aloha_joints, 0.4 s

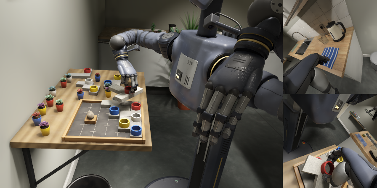R joints 65 81 -63 140 115 -68 -48, 283 -197 987, 2 -1 -100, -22 98 -1, 35, tips 16 20 125, 24 70 125, 6 70 126, -10 42 56, -22 42 51. L joints 121 95 -67 133 91 -113 57, 317 412 1191, 0 0 -100, -90 -44 0, 96, tips 15 12 123, 21 -106 124, 4 -106 125, -13 -107 122, -28 -104 102. Torso joints 680. Camera 591 691 1410, -35 -83 -43, -93 36 6
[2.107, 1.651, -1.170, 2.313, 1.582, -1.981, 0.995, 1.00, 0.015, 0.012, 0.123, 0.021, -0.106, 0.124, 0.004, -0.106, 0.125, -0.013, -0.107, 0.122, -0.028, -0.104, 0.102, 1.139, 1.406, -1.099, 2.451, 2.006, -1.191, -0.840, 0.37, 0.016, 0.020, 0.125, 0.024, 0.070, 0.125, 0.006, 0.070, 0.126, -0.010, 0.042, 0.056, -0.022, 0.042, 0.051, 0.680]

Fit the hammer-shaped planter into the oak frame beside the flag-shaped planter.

[2.105, 1.660, -1.174, 2.320, 1.580, -1.973, 0.994, 1.00, 0.015, 0.012, 0.123, 0.021, -0.106, 0.124, 0.004, -0.106, 0.125, -0.013, -0.107, 0.122, -0.028, -0.104, 0.102, 1.210, 1.183, -1.165, 2.458, 1.657, -1.099, -0.273, 0.21, 0.019, 0.060, 0.109, 0.021, 0.051, 0.119, 0.006, 0.050, 0.117, -0.011, 0.042, 0.056, -0.022, 0.042, 0.051, 0.682]
